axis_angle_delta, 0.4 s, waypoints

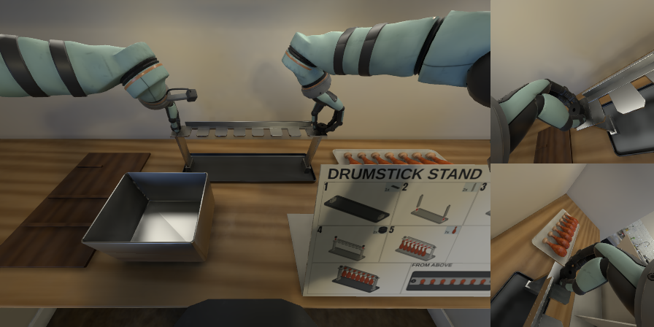R 563 -222 1068, 0 0 -100, -19 -98 0, 19, tips 12 24 104, 20 56 105, 5 55 104. L 565 202 1069, 0 1 -100, -95 -32 0, 19, tips 14 -23 104, 20 -55 105, 5 -55 105. Base. Head 0 38. Camera 160 0 1343, 68 0 -73, 0 -100 0

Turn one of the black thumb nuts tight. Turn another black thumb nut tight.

right position: 0.0 0.1 0.1; rotation: 0.00 0.01 -1.00 11.6; gripper: 2.2; thumb: 0.0 -0.2 0.0; index: 0.0 0.1 0.0; middle: 0.0 0.2 0.0
left position: 0.0 0.2 0.0; rotation: -0.04 0.00 -1.00 11.8; gripper: 2.2; thumb: 0.0 0.2 0.0; index: 0.0 -0.2 0.0; middle: 0.0 -0.1 0.0
